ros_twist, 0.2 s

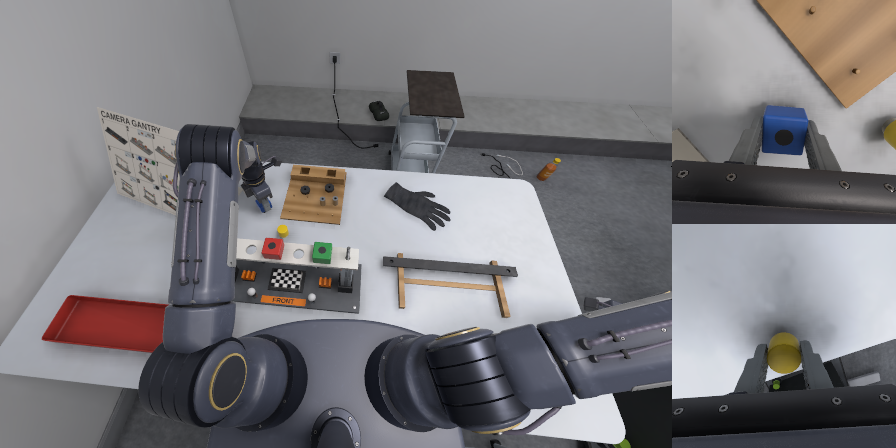R 168 -650 35, 0 0 -100, 93 -38 0, 33. L 597 251 34, -1 0 -100, -81 -58 0, 41. Base. Head 0 58. Camera 42 -2 787, 53 0 -85, 0 -100 0

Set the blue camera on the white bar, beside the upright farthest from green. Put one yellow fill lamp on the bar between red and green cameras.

right_twist: {linear: {x: 0.000, y: 0.000, z: 0.000}, angular: {x: 0.00, y: 0.00, z: 0.00}}
right_gripper: {position: 0.020}
left_twist: {linear: {x: 0.000, y: 0.000, z: 0.000}, angular: {x: 0.00, y: 0.00, z: 0.00}}
left_gripper: {position: 0.028}
cmd_vel: {linear: {x: 0.000, y: 0.000}, angular: {z: 0.00}}
head: {pan: 0.00, tilt: 0.00}
